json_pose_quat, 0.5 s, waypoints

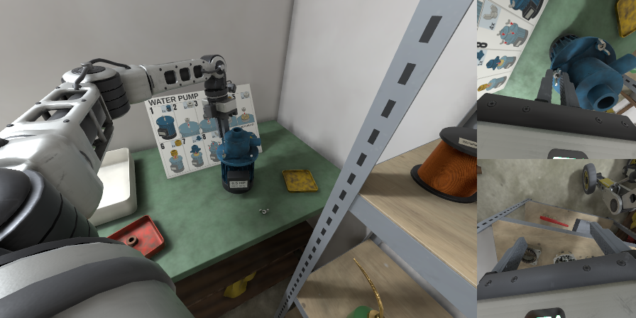R 13 -457 46, 0 0 -100, 0 100 0, 110. L 501 436 183, -1 -15 -99, -7 -99 15, 14. Base. Head 39 39. Camera 107 54 520, 60 49 -63, 63 -78 0
{"right": {"position": [0.013, -0.457, 0.046], "rotation": [0.000, 0.000, 1.000, 0.000], "gripper": 0.110}, "left": {"position": [0.501, 0.436, 0.183], "rotation": [0.075, 0.996, -0.038, -0.001], "gripper": 0.014}, "base": [0.000, 0.000, 0.000], "head": [0.681, 0.679]}

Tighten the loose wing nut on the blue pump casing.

{"left": {"position": [0.485, 0.444, 0.181], "rotation": [0.074, 0.997, -0.038, -0.001], "gripper": 0.022}, "base": [-0.001, 0.000, 0.000]}
